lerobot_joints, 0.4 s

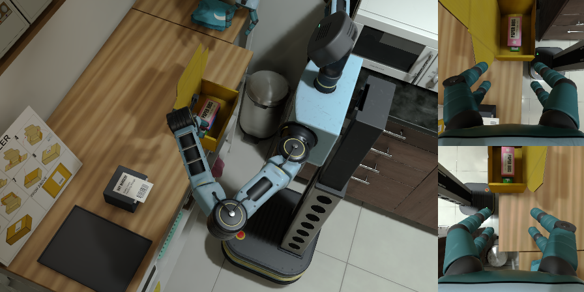R joints 110 85 -100 107 -57 84 -159, 417 -308 251, 4 54 -84, 100 1 6, 62, tips 18 -39 131, 19 39 131, -19 40 131, -19 -39 131. L joints 92 76 -82 123 -66 71 -133, 405 170 246, 9 -52 -85, -100 -3 -8, 72, tips 19 44 131, 19 -44 131, -19 -45 131, -19 44 131. Torso joints 738. Base. Camera 90 963 1520, 13 -51 -85, -92 -38 8
{"right_j1.pos": 109.5, "right_j2.pos": 84.9, "right_j3.pos": -99.7, "right_j4.pos": 106.7, "right_j5.pos": -56.6, "right_j6.pos": 84.0, "right_j7.pos": -158.8, "right_grip.pos": 55, "right_thumb_x.pos": 18.5, "right_thumb_y.pos": -39.1, "right_thumb_z.pos": 131.1, "right_index_x.pos": 18.6, "right_index_y.pos": 38.9, "right_index_z.pos": 131.4, "right_middle_x.pos": -18.6, "right_middle_y.pos": 39.5, "right_middle_z.pos": 131.4, "right_ring_x.pos": -18.6, "right_ring_y.pos": -39.0, "right_ring_z.pos": 131.3, "left_j1.pos": 92.2, "left_j2.pos": 75.8, "left_j3.pos": -81.8, "left_j4.pos": 123.0, "left_j5.pos": -65.9, "left_j6.pos": 71.3, "left_j7.pos": -133.4, "left_grip.pos": 64, "left_thumb_x.pos": 18.5, "left_thumb_y.pos": 43.8, "left_thumb_z.pos": 131.2, "left_index_x.pos": 18.6, "left_index_y.pos": -44.4, "left_index_z.pos": 131.0, "left_middle_x.pos": -18.6, "left_middle_y.pos": -44.7, "left_middle_z.pos": 131.1, "left_ring_x.pos": -18.6, "left_ring_y.pos": 44.3, "left_ring_z.pos": 131.1, "t1.pos": 737.8, "forward.pos": 0.0, "left.pos": 0.0, "turn_left.pos": 0.0}

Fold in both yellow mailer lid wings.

{"right_j1.pos": 109.5, "right_j2.pos": 84.4, "right_j3.pos": -99.7, "right_j4.pos": 106.5, "right_j5.pos": -56.7, "right_j6.pos": 83.8, "right_j7.pos": -158.6, "right_grip.pos": 56, "right_thumb_x.pos": 18.5, "right_thumb_y.pos": -40.0, "right_thumb_z.pos": 131.1, "right_index_x.pos": 18.6, "right_index_y.pos": 38.6, "right_index_z.pos": 131.4, "right_middle_x.pos": -18.6, "right_middle_y.pos": 39.2, "right_middle_z.pos": 131.4, "right_ring_x.pos": -18.6, "right_ring_y.pos": -38.7, "right_ring_z.pos": 131.3, "left_j1.pos": 92.1, "left_j2.pos": 75.8, "left_j3.pos": -81.8, "left_j4.pos": 122.5, "left_j5.pos": -65.8, "left_j6.pos": 71.3, "left_j7.pos": -133.8, "left_grip.pos": 64, "left_thumb_x.pos": 18.5, "left_thumb_y.pos": 44.6, "left_thumb_z.pos": 131.5, "left_index_x.pos": 18.6, "left_index_y.pos": -44.1, "left_index_z.pos": 131.1, "left_middle_x.pos": -18.6, "left_middle_y.pos": -44.4, "left_middle_z.pos": 131.1, "left_ring_x.pos": -18.6, "left_ring_y.pos": 44.7, "left_ring_z.pos": 131.1, "t1.pos": 737.8, "forward.pos": -13.1, "left.pos": -16.6, "turn_left.pos": 0.0}
